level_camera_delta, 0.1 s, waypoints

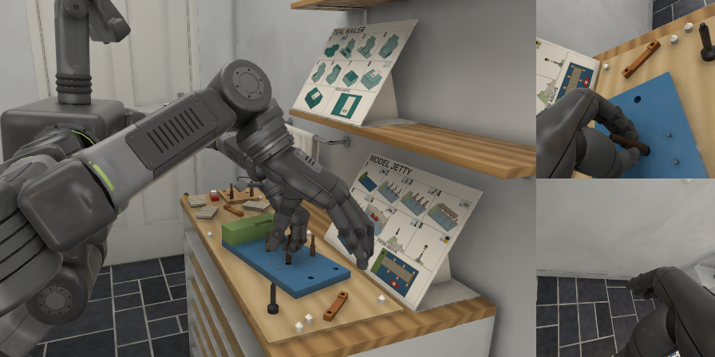R 64 242 516, 0 100 0, 97 0 -25, 96, tips 15 -12 123, 21 106 124, 4 106 125, -13 107 122, -28 104 102. L 54 469 1000, 0 100 0, -76 0 65, 6, tips 15 -33 124, 24 -55 125, 7 -54 125, -10 -43 56, -22 -42 51. Base. Camera 1295, 0 27 96, 100 0 0

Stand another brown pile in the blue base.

R500500500500500500500 L500500499500499500494t500491498i499506498m500503499r499501501l500500500 B500500500
